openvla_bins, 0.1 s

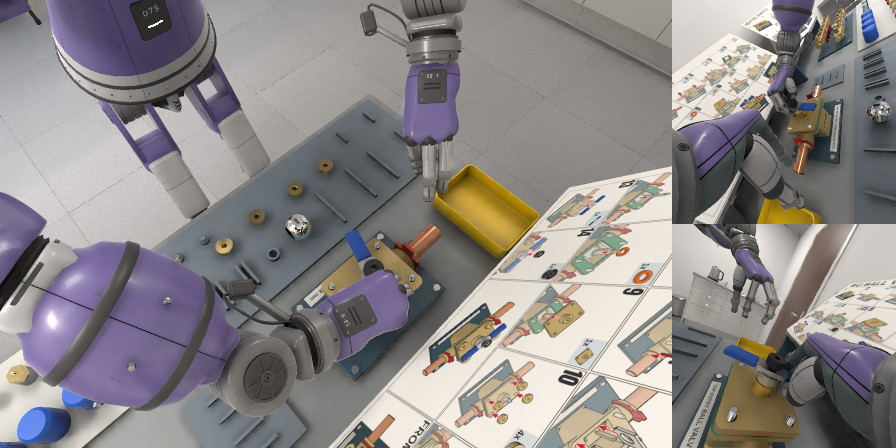R 66 94 530, 35 13 93, 83 -51 -24, 0, tips 16 46 120, 23 53 124, 5 42 119, -11 43 56. L 119 -81 563, 15 59 79, 12 -80 58, 59, tips 15 1 125, 17 -47 124, 4 -98 123, -12 -88 118. Base. Camera 605, -2 -48 -88

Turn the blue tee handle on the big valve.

129 127 128 128 121 116 0 128 128 128 128 128 128 128 128 128 128 128 128 128 128 128 128 128 128 159 128 128 128 128 128 128 128 128 128 128 127 128 128 128 128
